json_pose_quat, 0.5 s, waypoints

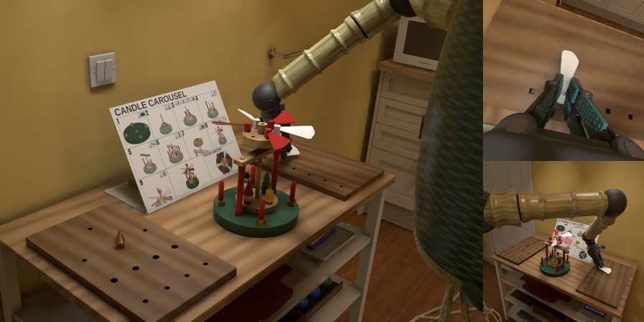R 657 -657 67, -13 -48 -87, -97 25 0, 13. Base. Camera 143 893 752, 36 -84 -41, -91 -41 6
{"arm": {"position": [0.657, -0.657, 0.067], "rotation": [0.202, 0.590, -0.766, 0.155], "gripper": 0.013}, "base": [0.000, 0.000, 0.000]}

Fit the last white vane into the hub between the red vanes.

{"arm": {"position": [0.656, -0.649, 0.187], "rotation": [0.242, 0.361, -0.895, 0.096], "gripper": 0.000}}
